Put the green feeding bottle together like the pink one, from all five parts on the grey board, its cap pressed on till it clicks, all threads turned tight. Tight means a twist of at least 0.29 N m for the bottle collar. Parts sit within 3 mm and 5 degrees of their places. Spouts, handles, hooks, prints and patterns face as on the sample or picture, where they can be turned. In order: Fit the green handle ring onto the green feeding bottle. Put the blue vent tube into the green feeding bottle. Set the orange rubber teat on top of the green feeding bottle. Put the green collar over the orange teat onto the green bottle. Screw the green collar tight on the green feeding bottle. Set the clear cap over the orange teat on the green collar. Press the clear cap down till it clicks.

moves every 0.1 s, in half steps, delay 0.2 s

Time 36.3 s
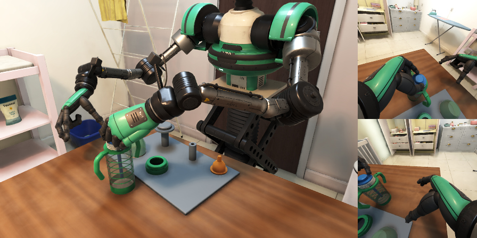C525 R427587421544577454428500431096t515488623i523606624m506606625r490540567l479539559e464570532 L460572385459572555580499560023t515479625i515427625m507457571r490459563l479461557e575560406

L549476503497506498500t500495500i500503500
L580492505496508499500t500493500i500505500
L601502508494512498500
L611512508495514496500i500505500
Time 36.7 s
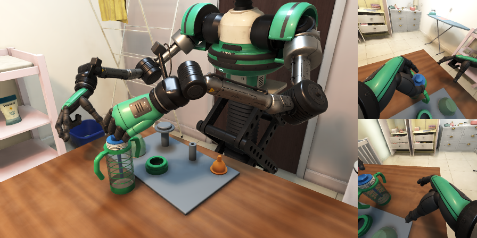C525 R427587421545577454428500431096t515488623i523606624m506606625r490540567l479539559e464570532 L469566386461574555582500558022t515478625i515427625m507456574r490459566l479461559e582560404

L612516509494514495500t500497499
L611522511495512496500t500493498i500507498m500500498r500500499l500499499
L611526511495514496500t500499500i500501500m499500500r500500501l500500501
L610530513495514496500t500496499i500505499m500500499r500500499l500500499
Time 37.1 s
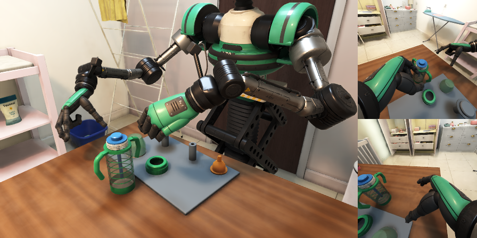C525 R427587421545577454428500431096t515488623i523606624m506606625r490540567l479539559e464570532 L488569388467577554586500552015t515474624i515431625m507456574r490459566l479461559e602562404

L609534514492514497500t500504501i500498501m500500501r500500501l500500501e606476517
L606540517495512496500e607466523
L603546518495512496500
L591554523495512496500
